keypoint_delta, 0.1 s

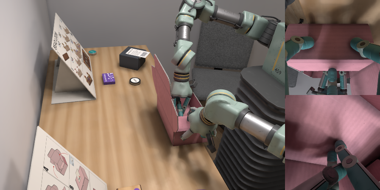R 173 652 802, 1 97 -25, 20 -25 -95, 27, tips 0 34 130, 8 9 154, -16 9 156. L 205 611 669, -11 85 52, -76 27 -59, 67, tips 0 41 146, 37 -20 147, -36 -21 147. Base. Camera 675, 2 57 82, 100 -4 0

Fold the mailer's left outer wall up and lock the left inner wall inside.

R502516498512499502510503510t500500500i505504501m508504499 L496500518519506475491526459t500495499i492503498m507505498 B500500500
